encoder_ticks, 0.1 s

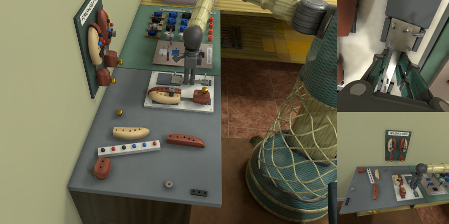R joints 94 104 76 129 -97 -83 81, 427 -568 31, 1 1 -100, -82 -57 -1, 29. Torso joints 591. Base. Camera 1351 99 953, -53 -46 -71, -66 75 2
3118,3230,2917,3516,943,1106,2967,29,591,0,0,2048

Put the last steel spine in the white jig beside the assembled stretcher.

3120,3232,2922,3517,947,1101,2966,29,591,0,0,2048
